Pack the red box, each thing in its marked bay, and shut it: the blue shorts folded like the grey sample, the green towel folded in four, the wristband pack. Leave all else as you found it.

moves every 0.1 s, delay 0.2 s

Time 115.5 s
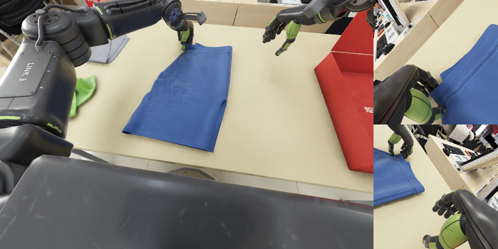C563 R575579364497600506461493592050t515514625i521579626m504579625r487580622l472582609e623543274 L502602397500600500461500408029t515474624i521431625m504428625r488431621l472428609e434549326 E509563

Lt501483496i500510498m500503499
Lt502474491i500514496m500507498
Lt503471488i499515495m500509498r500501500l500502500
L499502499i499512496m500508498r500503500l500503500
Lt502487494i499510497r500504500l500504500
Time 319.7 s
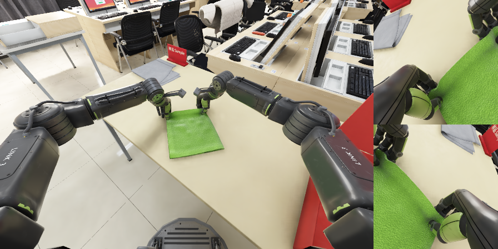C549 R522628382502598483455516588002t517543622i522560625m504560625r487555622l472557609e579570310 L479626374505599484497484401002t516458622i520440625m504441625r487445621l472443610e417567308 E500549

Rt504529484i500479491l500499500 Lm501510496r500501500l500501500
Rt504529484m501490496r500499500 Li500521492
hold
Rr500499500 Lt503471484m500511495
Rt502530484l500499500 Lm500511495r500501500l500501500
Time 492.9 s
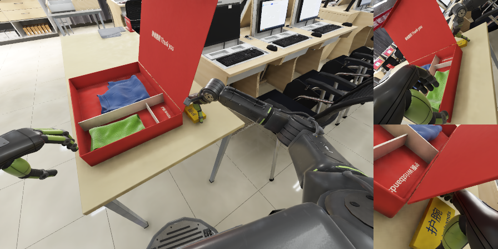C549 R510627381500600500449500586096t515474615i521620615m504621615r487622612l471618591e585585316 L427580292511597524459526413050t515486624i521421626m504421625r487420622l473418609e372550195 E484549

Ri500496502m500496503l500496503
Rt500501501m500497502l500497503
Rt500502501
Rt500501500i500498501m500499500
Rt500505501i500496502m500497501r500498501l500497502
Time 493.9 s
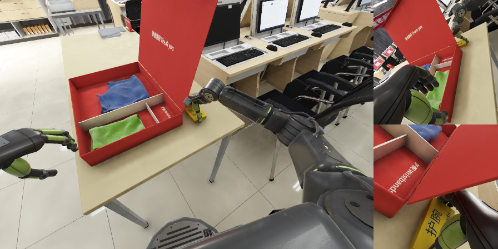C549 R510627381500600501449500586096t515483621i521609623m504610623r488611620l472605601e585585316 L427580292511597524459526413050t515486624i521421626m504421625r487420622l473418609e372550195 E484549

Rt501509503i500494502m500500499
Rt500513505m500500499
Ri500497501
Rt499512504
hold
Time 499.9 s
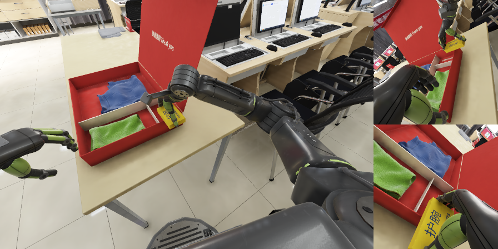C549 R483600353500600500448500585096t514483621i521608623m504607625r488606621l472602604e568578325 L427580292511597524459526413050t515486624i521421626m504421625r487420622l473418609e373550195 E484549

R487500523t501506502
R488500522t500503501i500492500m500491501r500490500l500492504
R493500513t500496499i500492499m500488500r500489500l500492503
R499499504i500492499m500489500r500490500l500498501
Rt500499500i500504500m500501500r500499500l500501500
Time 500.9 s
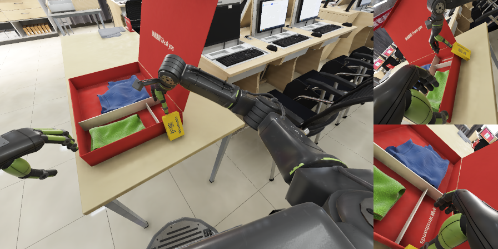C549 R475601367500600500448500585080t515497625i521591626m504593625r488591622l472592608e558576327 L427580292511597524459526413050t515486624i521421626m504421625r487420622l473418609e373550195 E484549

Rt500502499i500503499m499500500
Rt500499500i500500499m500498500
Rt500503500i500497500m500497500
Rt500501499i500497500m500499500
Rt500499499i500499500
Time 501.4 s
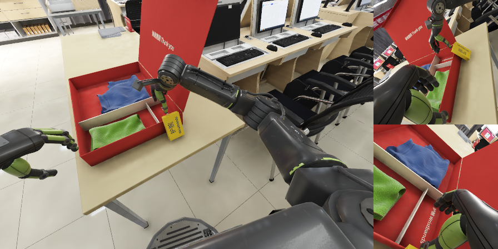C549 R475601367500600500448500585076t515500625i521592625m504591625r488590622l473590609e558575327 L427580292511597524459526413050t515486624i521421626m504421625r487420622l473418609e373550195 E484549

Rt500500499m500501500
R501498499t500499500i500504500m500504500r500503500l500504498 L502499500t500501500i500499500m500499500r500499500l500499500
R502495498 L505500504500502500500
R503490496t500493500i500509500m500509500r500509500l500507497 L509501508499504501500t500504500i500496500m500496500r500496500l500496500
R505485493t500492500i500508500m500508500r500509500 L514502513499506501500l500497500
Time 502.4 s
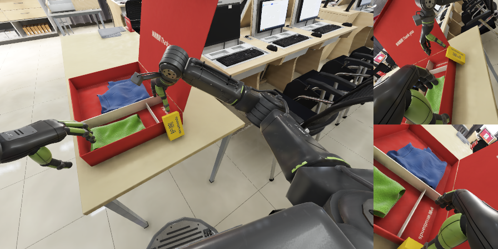C549 R477593363500600500448500585096t515491624i521603625m504603625r488604622l473598605e560573327 L434582299512597520449523417062t515492624i521414626m504414625r487413622l472411609e369553212 E484549

R521492474i500504498l500504497 L523504515501507505500
R524493472t500496498i500503498m500503498r500503498l500505496 L522504514502507505500t500504500i500497500m500496500r500497500l499495498
R526494470i500502499 L521505514502507505500i500498500
R526495470t499498498i500503498m500503498r500503498l500504497 L521505514501507504500t500504500i500497500m500496500r500496500l500496498
R526495472t501498499r500502499 L522506513501507504500e509500532
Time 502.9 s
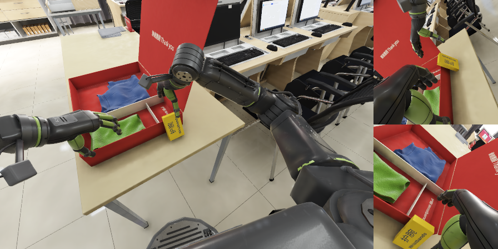C549 R487588351500600501448499586096t515482620i521612621m504612622r488613619l472609599e569573326 L445585308507598519435519426073t515497624i521409626m504409625r487409622l472408608e370556233 E484549

R526496475t500497498i500503498m500503498r500503498l500503498 L522506513501507505500t500504500i500496500m500497500r500496500l499494498
R524496480e521497493 L522505513501507505500t500502500
R521496485t499498498i500502498m500502498r500502498l500502499e519495494 L523506513502506505500t500503500i500497500m500497500r500497500l499495498
R518496491 L525507512504505506500
R517496497t499498499i500502499m500502499r500502499l500501499 L527507512505504507500t500502500i500498500m500497500r500498499l500497498
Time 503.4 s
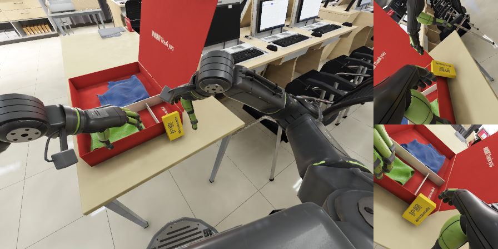C549 R499586338500600501448499586096t515478618i521615619m504616620r488616616l472614595e581573322 L455589316501598520426514435082t515502624i521405626m504405625r487404622l473406607e375557251 E484549

R519496501t501498499 L529507512506503508500
R522496503t501498499i500502499m500502499r500502499l499503498 L531507512507502508500t500502500i500498500m500498500r500498500l500497499
R524496505 L533508512507502508500
R525496507t500498499i500502499m500502499r500502499l499503498 L533508511507502508500t500502500i500498500m500498500r501497500l499496498
R524497508r500501499 L532509511507502508500
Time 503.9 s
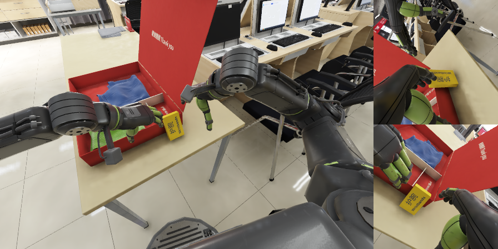C549 R510584336500600500448500585096t515476616i522618617m504619618r488619614l472614595e591571317 L470593324489595529419508442089t515505624i521401626m504401625r487401621l473403606e385559269 E484549

R523497508t500498499i500502499m500502499r500502499l500501499 L530509510507502508500t500502500i500498500m500497500r500498500l500498499
R521497507t500499499r500501499 L527509508508502508500m500498500
R517498506t500498498i499501498m500501498r500502499l500503497 L523509506508502508500t500502500i500498500m500498500r500498500
R512498504r500501499 L517509505507502507500
R508498502i500501499m501501499r500501499 L512509504507502507500
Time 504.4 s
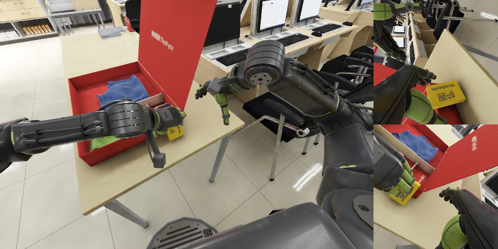C549 R523583340500600500448500585096t515473615i522621615m503621617r487622613l472616593e603569309 L486598331476587542416503446096t515508624i521398625m504398626r487397622l472398604e402561285 E484549

R504498501 L509509503509501507500
R503499501t501498499i500501500r500501499 L507509501510500506500
R503499500 L506509501509500505500e514503506
R503499500i500501499m500501499l499502498 L506509502509501505500
R502499500 L505509502510500506500
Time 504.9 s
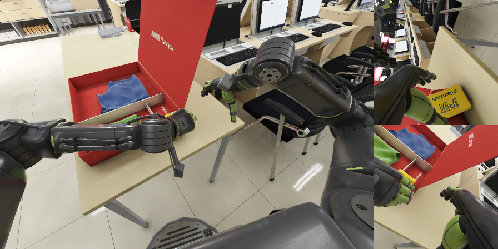C549 R528583342500600500448500585096t515472614i521622614m504622615r487623611l472618592e607568306 L493603334466576555415500448096t515510624i521398626m504397626r488396622l472398604e412563291 E484549

R501499500t500499499r500501499 L504509501510500506500
R501498499l500501499 L504509501509500506500
R501498499m500501499l500501499 L503509502509500506500
R501499499 L502509502510500506500
R501499500i500501500 L501509501509500505500
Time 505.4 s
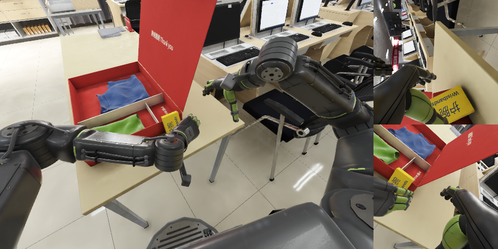C549 R529583343500600500448500585096t515470612i521623613m504623614r487624610l471619590e608568305 L495608336459561568414500448096t515510624i521398626m504397626r488396622l472398604e419566293 E484549

L500508501508500504500
Rt500499500i500501499 L499506501507500504500
L499504500505500503500
L499502499503500502500
hold
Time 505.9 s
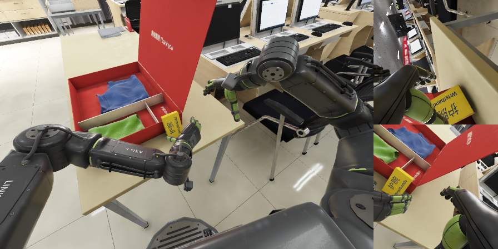C549 R530583343500600500448500585096t515470612i521624613m504624613r487624610l471620589e609568304 L496612338454546576414500448096t515510624i521398626m504397626r488396622l472398604e424570294 E484549

hold
hold
hold
R499499498
R498499498
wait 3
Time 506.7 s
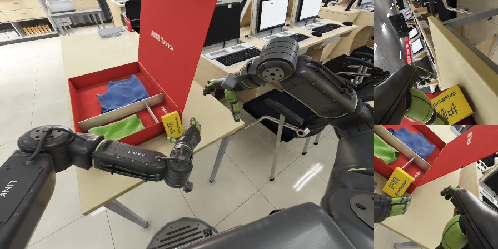C549 R529583343500600500448500585096t515469612i521624612m504624613r487624610l471620589e608568305 L496613338453543577414500448096t515510624i521398626m504397626r488396622l472398604e424571294 E484549

L499500501
L497501503t500499501r500501500
L496501503i500499500
L496501503
L496501503
L496501503
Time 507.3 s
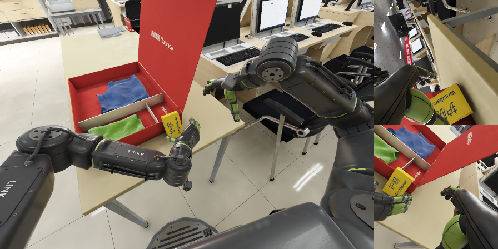C549 R529583343500600500448500585096t515469612i521624612m504624613r487624610l471620589e608568305 L495613339453543577414500448095t515508624i521398626m504397626r488397622l472398604e423571294 E484549

L497501503m500501500
L497501503e498497500
L496501503e499497500
L496500504
L496501504i500501500r500501500l500501500
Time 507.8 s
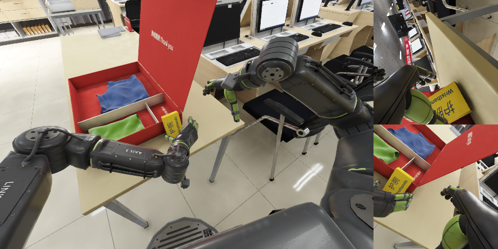C549 R529583343500600500448500585096t515469612i521624612m504624613r487624610l471620589e608568305 L493615341453543577414500448096t515508624i521398625m504398626r488397622l472398604e422571293 E484549

L496501503
L496501503
L496501503
L496501503t500499500i500501500l500500501
L497501503i499500500m500501500l500502502
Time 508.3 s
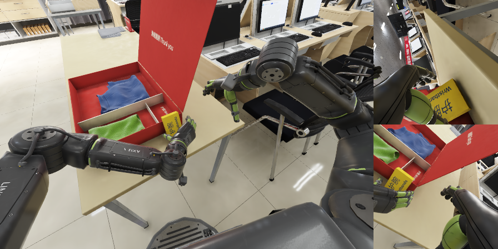C549 R529583343500600500448500585096t515469612i521624612m504624613r487624610l471620589e608568304 L492616344453543577414500448095t515508624i521399625m504398626r488398621l472399604e421571293 E484549

L497501503
L496501503l500501500
L496501503i500501500m500501500r500501500
L496501504
L496501504
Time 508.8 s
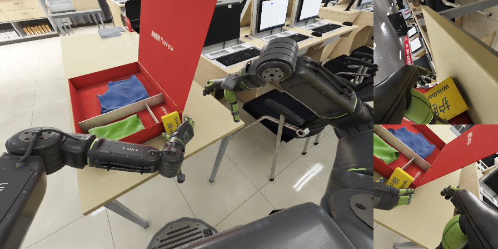C549 R529583343500600500448500585096t515469612i521624612m504624613r487624610l471620589e608568304 L490617346453543577414500448094t515507624i520399625m504398625r488398621l473402606e419571292 E484549

L496501503
L496501503
L496501503
L497501503
hold
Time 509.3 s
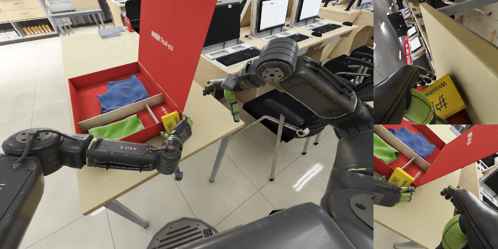C549 R529583343500600500448500585096t515469612i521624612m504624613r487624610l471620589e608568304 L488618348453543577414500448093t515507624i521400625m504399625r488399621l473403606e418571292 E484549

L499499500
hold
hold
Lt500494500i500505500m500505500r500505500l499501501
hold
Lt500495500i500504500m500505500r500505500
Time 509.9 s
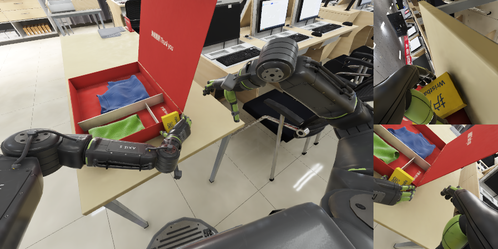C549 R529583343500600500448500585096t515469612i521624612m504624613r487624610l471620589e608568304 L487618350453543577414500448092t515507624i521400625m504399625r488399621l473403606e418571291 E484549

Lt500497500m500501500
Lt500492501i500504501m500502500r500506500l500504502
Lt500495500i501505500m500505500l500502501
Lr500504500l500502501
Lm500504500l500502501
Lt500498500m500501500
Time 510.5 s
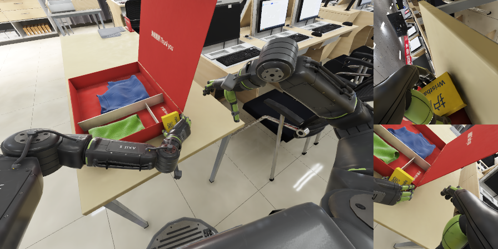C549 R529583343500600500448500585096t515469612i521624612m504624613r487624610l471620589e608568304 L487618350453543577414500448074t515496625i521408626m504406625r488408621l472407608e418571291 E484549

Lt500492500i499503500m500502500
Lt500493500i500507500m500507500r500507500l500505501
Lt500501500i500505500
Lt500497500i500502500m500500499r500504500
Lt500489500i500501500r499500500
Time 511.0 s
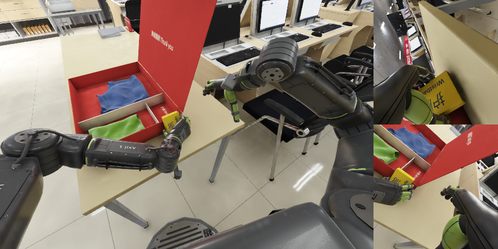C549 R529583343500600500448500585096t515469612i521624612m504624613r487624610l471620589e608568304 L487618350453543577414500448066t515494624i521412625m504412626r488412621l472412609e418571291 E484549

Lt500487500i500502500m500498500
Lt500487500i500504500m500503500
Li500506500r501501500
hold
Lm500502500
Li500505500r500501500
hold
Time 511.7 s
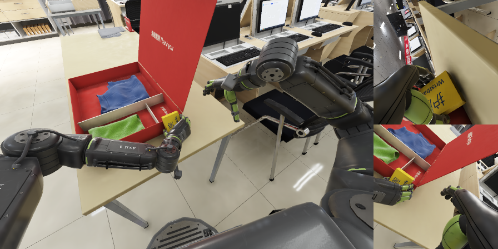C549 R529583343500600500448500585096t515469612i521624612m504624613r487624610l471620589e608568304 L487618350453543577414500448065t515492625i521412625m504412625r488412621l472413609e418571292 E484549

hold
L501498497499500499500
L503496494498500498500
L505494492496500497500e502494502
L506494491494500496500
L507495490492500495500
L505496491492500495500
L504497492492500494500
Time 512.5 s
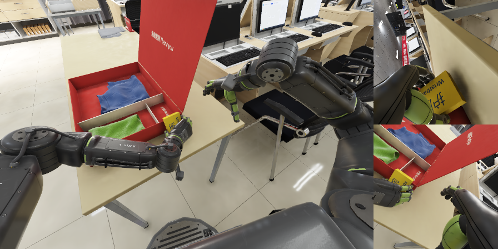C549 R529583343500600500448500585096t515469612i521624612m504624613r487624610l471620589e609568304 L489618348455548575414500448065t515492625i521412625m504412625r488412621l472413609e418570292 E484549

L503498493491500494500
L502499494491500494500
L502498494491500495500
L503498494491500495500
L503499494492500494500
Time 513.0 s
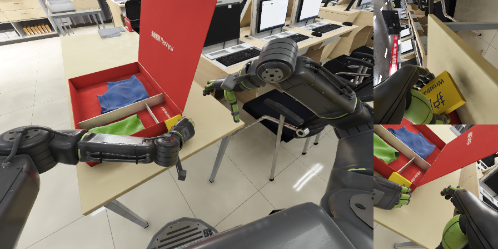C549 R529583343500600500448500585096t515469612i521624612m504624613r487624610l471620589e609568304 L492617343461566565414500448065t515492625i521412625m504412625r488412621l472413609e416569291 E484549

L502500495492500494500t499490499l501501500e495496499
L501500495491500494500
L501499496491500495500
L502500496491500495500
L502500495492500494500
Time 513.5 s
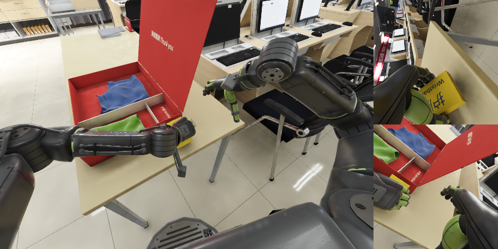C549 R529583343500600500448500585096t515469612i521624612m504624613r487624610l471620589e608568304 L494618340468578554414500448065t515492624i521412625m504412625r488412621l472413609e414567291 E484549

L501500496492500494500
L501501496491500494500
L501501497491500494500
L501501497491500495500
L500501497492501495500
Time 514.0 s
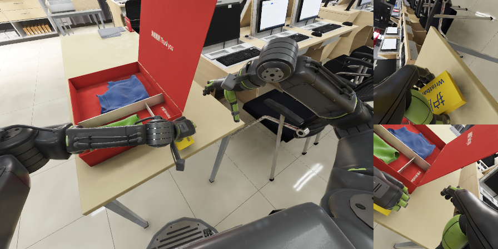C549 R529583343500600500448500585096t515469612i521624612m504624613r487624610l471620589e608568304 L496619338477589538415500448065t515492624i521412625m504412625r488412621l473413609e412567290 E484549

L500501498492501494500
L500502498491500494500t498490500l499502500
L500502498491500494500
L500502498491500495500
L499503499492500495500t499489500l500503501
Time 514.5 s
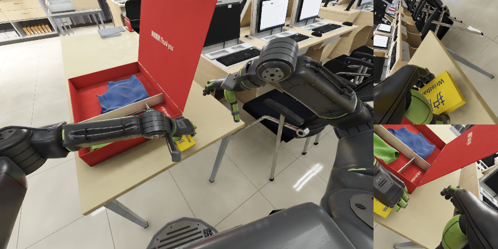C549 R529583343500600500448500585096t515469612i521624612m504624613r487624610l471620589e609568304 L496621336486596525414500449065t515492624i521412625m504412625r488412621l473413609e410567289 E484549

L499503499492500494500
L499503499492500495500e500500500
L499502500494500496500l501501500
L499501500496500497500
L499500499497500498500
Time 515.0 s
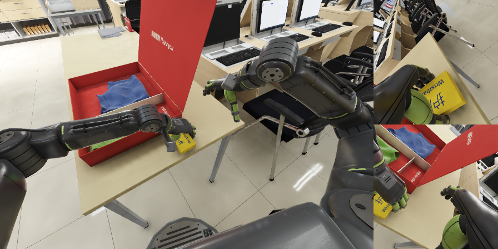C549 R530583343500600500448500585096t515469612i521624612m504624613r487624610l471620589e609568304 L497623335496600508414501448065t515493625i521412625m504412625r488412621l472414609e409568288 E484549

hold
hold
hold
L500501499l499502501
L500503499499500500500
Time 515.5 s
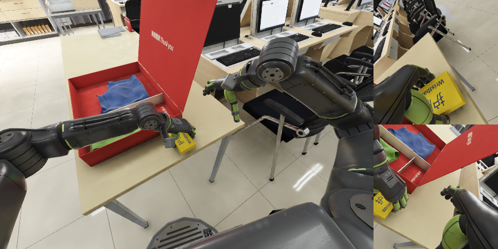C549 R530583343500600500448500585096t515469612i521624612m504624613r487624610l471620589e609568304 L497624335499600502414500448065t514492625i521412625m504412625r488412621l472413609e409569288 E484549

L500503499
L499503499
L499503499t500489500l501501500
L499503499
L500503499500500499500
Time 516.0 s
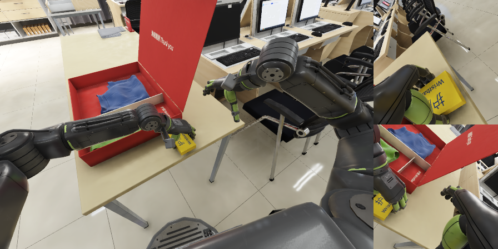C549 R530583343500600500448500585096t515469612i521624612m504624613r487624610l471620589e609568304 L497625335499600501414500448065t514492625i521412625m504412625r488412621l471413609e409570288 E484549

L500503498499500499500
L499499499500500500500
hold
hold
hold
